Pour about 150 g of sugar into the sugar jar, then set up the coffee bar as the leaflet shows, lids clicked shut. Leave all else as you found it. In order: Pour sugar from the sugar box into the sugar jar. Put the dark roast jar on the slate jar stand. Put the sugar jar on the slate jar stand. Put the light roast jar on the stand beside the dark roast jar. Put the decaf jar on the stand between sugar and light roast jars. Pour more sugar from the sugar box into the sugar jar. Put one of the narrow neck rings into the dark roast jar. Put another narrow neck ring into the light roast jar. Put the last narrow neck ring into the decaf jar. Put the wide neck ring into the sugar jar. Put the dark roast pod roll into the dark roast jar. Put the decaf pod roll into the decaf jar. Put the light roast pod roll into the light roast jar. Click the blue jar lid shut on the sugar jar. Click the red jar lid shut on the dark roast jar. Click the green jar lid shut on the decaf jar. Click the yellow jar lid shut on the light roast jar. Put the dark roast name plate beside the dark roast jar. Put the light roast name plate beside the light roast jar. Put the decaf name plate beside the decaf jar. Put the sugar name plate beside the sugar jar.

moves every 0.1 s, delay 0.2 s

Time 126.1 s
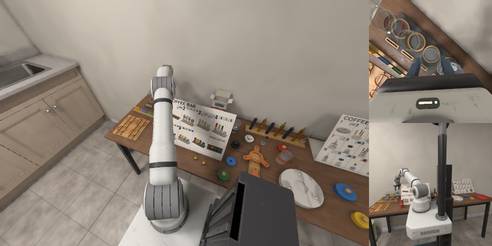C547 R468656475490597524593500536050e480578371 E434547

R501503499
R502507498
R501510498
R500509499
R500508499
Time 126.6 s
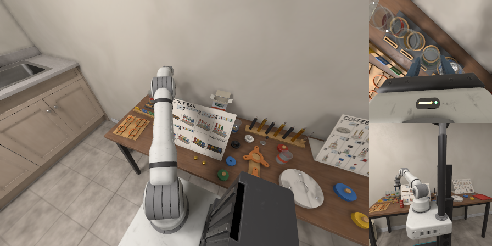C547 R468658475490596524593500536050e480578371 E434547

R500507500
R501504500
hold
hold
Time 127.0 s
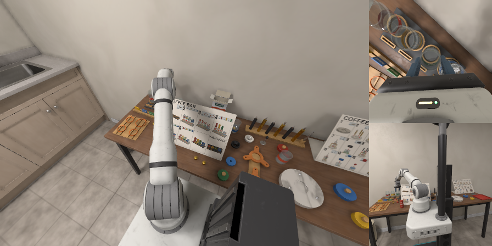C547 R468662475490597524593500536050e480579372 E434547

R500501500500500499511
hold
hold
hold
